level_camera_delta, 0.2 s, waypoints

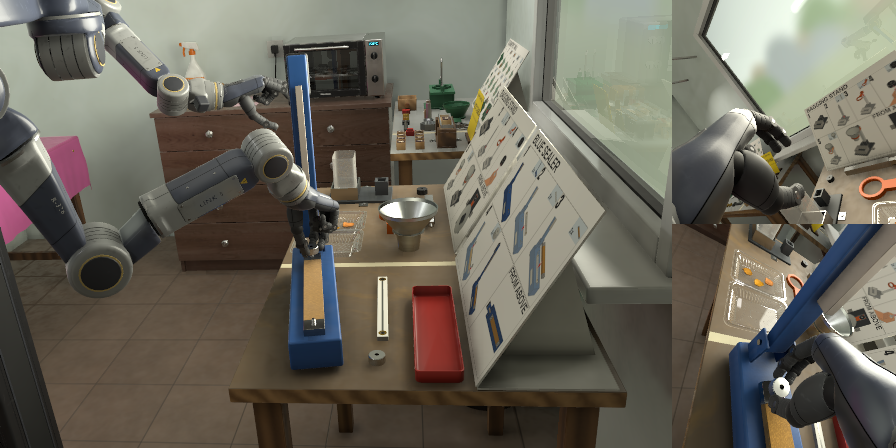R -78 466 1059, 0 100 0, 54 0 84, 18, tips 15 31 124, 24 64 125, 6 64 125, -9 40 58, -21 40 53. L -140 281 1381, 67 71 22, -67 71 -22, 48, tips 15 -15 124, 24 -78 125, 6 -79 125, -10 -40 66, -21 -39 59. Base. Camera 554, -3 37 93, 100 7 0

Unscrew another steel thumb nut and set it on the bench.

R500499501500500500486t502512496i499494498m500496498r500501499l500500499 L500500500t500500500i500500500m500500500r500500500l500500500 B500500500
